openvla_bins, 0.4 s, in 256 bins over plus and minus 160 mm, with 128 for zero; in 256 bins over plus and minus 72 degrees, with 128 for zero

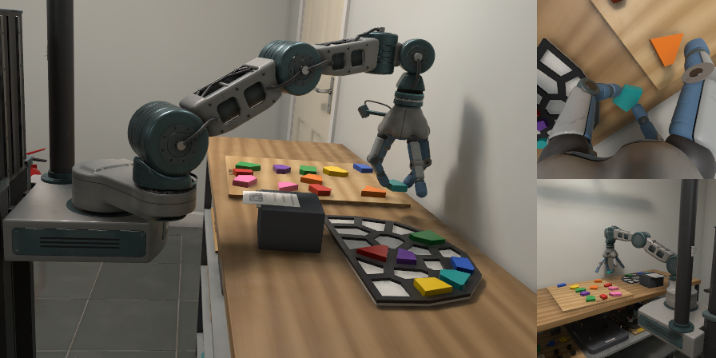R 276 1 1153, -9 96 27, 98 3 20, 33, tips 0 -25 157, 113 0 146, 0 27 158, -117 0 144. Base. Camera 359, 9 -96 -26

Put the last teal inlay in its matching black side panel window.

141 152 45 126 143 132 30 128 128 128 128 128 128 128 128 128 128 128 128 128 128 128
